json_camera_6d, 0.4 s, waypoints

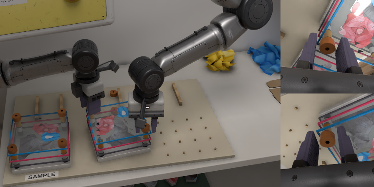R 15 90 1085, 0 80 60, -100 3 -3, 34. L -150 37 1157, 1 81 59, 56 49 -67, 34. Base. Camera 1628, 0 -80 -60
{"right": {"position": [0.015, 0.090, 1.085], "rotation": [0.043, 0.598, -0.800, -0.999, 0.026, -0.035], "gripper": 0.034}, "left": {"position": [-0.150, 0.037, 1.157], "rotation": [0.827, -0.336, 0.450, 0.562, 0.487, -0.668], "gripper": 0.034}, "base": [0.000, 0.000, 0.000]}

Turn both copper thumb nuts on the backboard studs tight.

{"right": {"position": [0.014, 0.091, 1.085], "rotation": [0.765, 0.385, -0.516, -0.644, 0.457, -0.614], "gripper": 0.014}, "left": {"position": [-0.150, 0.038, 1.157], "rotation": [-0.025, -0.595, 0.803, 1.000, -0.020, 0.016], "gripper": 0.034}, "base": [0.000, 0.000, 0.000]}
